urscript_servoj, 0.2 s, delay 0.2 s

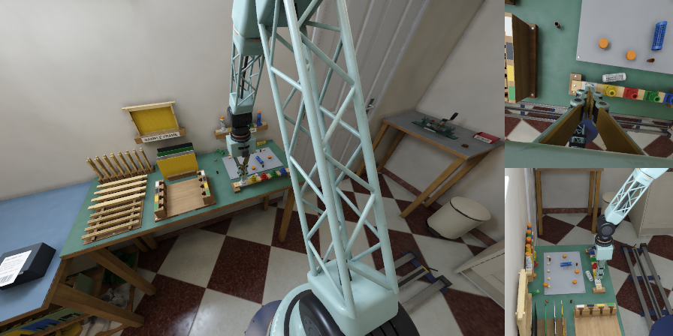R joints 1 34 118 0 28 -1, 689 -15 83, 0 0 -100, 0 -100 0, 0. Torso joints 160. Camera 58 179 710, 70 -28 -66, -37 -93 0
servoj([0.0207, 0.5905, 2.0633, -0.0086, 0.4867, -0.0150])
rq_move(255)
set_torso([0.160])

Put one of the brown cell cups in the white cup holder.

servoj([0.0487, 0.5820, 2.0230, -0.0086, 0.5368, -0.0433])
